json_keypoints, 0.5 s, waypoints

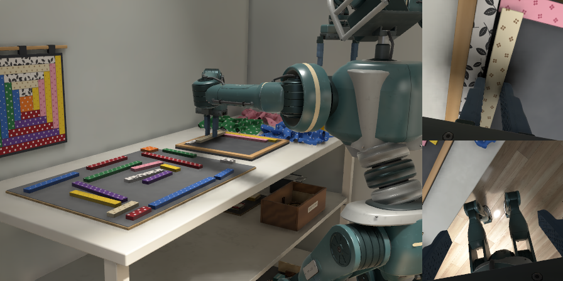R 349 -47 312, 0 0 -100, 0 -100 0, 110. L 593 314 36, 1 0 -100, -74 -68 -1, 21. Base. Camera -1129 782 419, 94 -26 -22, -26 -97 1
{"right": {"points": [349.3, -47.0, 431.8, 349.4, 18.1, 311.9, 349.3, -111.9, 311.8]}, "left": {"points": [591.0, 314.1, 156.4, 577.5, 300.0, 36.2, 607.6, 327.5, 36.5]}, "base": [0.0, 0.0, 0.000]}

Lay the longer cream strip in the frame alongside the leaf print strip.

{"left": {"points": [595.3, 314.2, 151.5, 583.7, 301.7, 31.4, 610.1, 326.0, 31.6]}}
